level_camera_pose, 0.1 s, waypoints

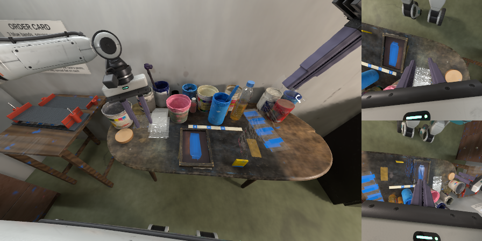R 261 147 255, -39 92 4, -92 -39 9, 2. L -144 347 316, 17 98 -13, -94 12 -32, 39. Base. Head 6 47. Camera 590, 0 73 68, 100 0 0
R565537314461592504408461509002 L464587329517598487406512468039 B500500500 E500500

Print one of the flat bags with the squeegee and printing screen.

R565537314462592504408462508000 L471592325527595484416516449039 E501500
